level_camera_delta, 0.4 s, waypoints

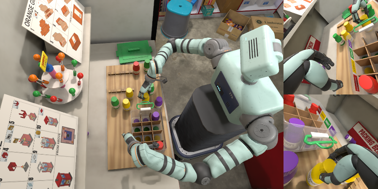R 39 1003 483, 10 99 -12, -77 0 -64, 30, tips 13 17 104, 18 60 105, 3 60 106. L -39 895 182, 0 100 0, 62 0 -78, 40, tips 12 -13 105, 18 -65 106, 4 -66 105. Base. Camera 1109, 1 90 44, 100 -1 0

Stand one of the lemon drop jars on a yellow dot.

R500446500500500500485t500507499i500497499m500497499 L500500500500500500501t500501500i500500500m500500500 B500500500
